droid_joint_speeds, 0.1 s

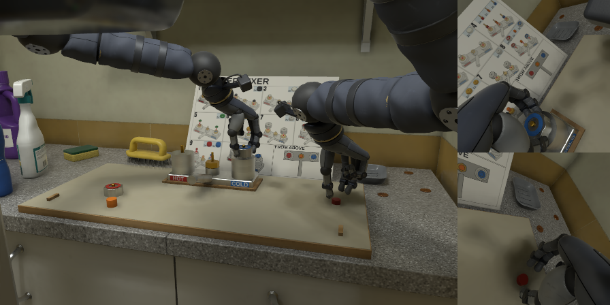R joints 22 38 -46 94 5 -79 86, 520 -299 52, 1 0 -100, 74 -67 0, 32, tips 15 23 125, 23 70 125, 6 70 125, -10 40 66, -21 39 60. L joints 62 6 -90 65 40 -45 43, 598 -82 109, 1 -1 -100, -85 53 -2, 33, tips 16 -21 124, 25 -69 125, 6 -70 124, -10 -43 56, -22 -42 51. Torso joints 906. Camera -262 -254 335, 94 23 -26, 23 -97 -1

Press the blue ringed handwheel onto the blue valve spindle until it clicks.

[-0.01, 0.00, 0.00, 0.02, -0.01, -0.01, 0.01, 0.68, 0.000, 0.000, 0.000, 0.000, 0.000, 0.000, 0.000, 0.000, 0.000, 0.000, 0.000, 0.000, 0.000, 0.000, 0.000, 0.10, 0.08, 0.06, 0.22, 0.04, -0.17, 0.03, 0.81, -0.026, 0.143, 0.071, 0.009, -0.082, 0.030, 0.005, -0.069, 0.031, 0.000, 0.000, 0.000, 0.000, 0.000, 0.000, 0.001]
